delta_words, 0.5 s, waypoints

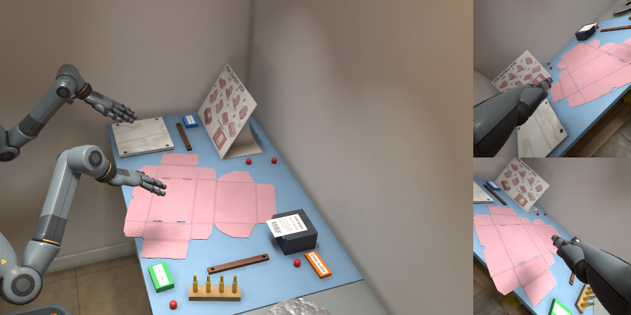R -281 997 1097, 0 100 1, 89 0 46, 27, tips 58 103 74, 33 140 100, 6 153 102, -21 139 103. L -439 1010 1506, 0 100 -1, -98 0 -19, 27, tips 58 -103 74, 33 -140 100, 6 -153 102, -22 -144 97. Base. Camera 2059, 2 60 80, 100 -4 0

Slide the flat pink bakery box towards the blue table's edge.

R right 47 down 104 away 52 tipaway 2 ccw 33 open 1t500500500i500503496m500500500r500505494 L right 150 down 91 away 14 tipnear 2 cw 26 tipright 1t500500500i500497496m500500500r500500500 B500500500
